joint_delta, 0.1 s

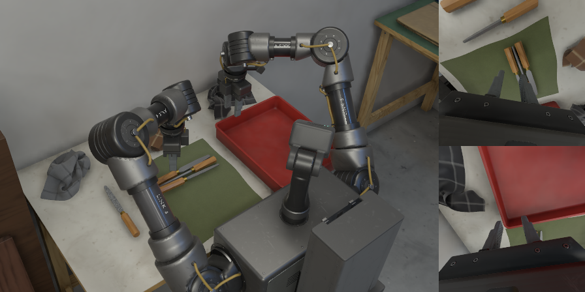R joints 140 18 -128 91 -72 47 65, 534 -211 122, 0 0 -100, -100 2 0, 40. L joints 140 9 -112 102 -65 45 57, 456 68 111, 0 0 -100, 80 -59 0, 32. Torso joints 454. Base. Camera -457 659 1212, 56 -46 -69, -61 -79 3

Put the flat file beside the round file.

R499501500501500499501500 L526539470545523501397505 B500500500
